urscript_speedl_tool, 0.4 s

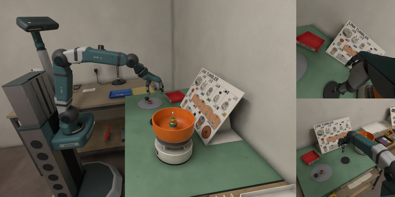R 12 395 881, 1 100 5, 100 0 -2, 42, tips 15 8 125, 15 86 126, 7 44 74. Camera 575, -4 44 90, 100 8 0

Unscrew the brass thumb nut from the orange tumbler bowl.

speedl(in_tool([-0.201, 0.052, -0.091, -0.02, 0.05, 0.45]), a=5)
rq_move(145)
set_thumb([0.000, 0.000, 0.000])
set_index([0.000, 0.000, 0.000])
set_middle([0.000, 0.000, 0.000])
